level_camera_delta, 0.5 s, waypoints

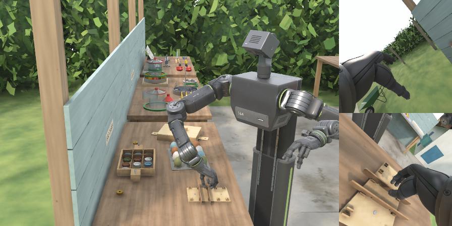R 180 831 1443, 0 100 0, 100 0 1, 15, tips 12 25 105, 20 52 106, 5 54 105, -8 34 55, -18 33 50. L 435 561 1138, -47 82 -33, 66 57 48, 81, tips 13 11 103, 20 -89 104, 5 -90 105, -8 -34 56, -18 -32 50. Base. Camera 882, 0 32 95, 100 0 0

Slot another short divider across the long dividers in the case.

R499517500499500501485t500509500i500490500m500491500r500500500l501500500 L500500500t500500500i500500500m500500500r500500500l501500500 B500500500
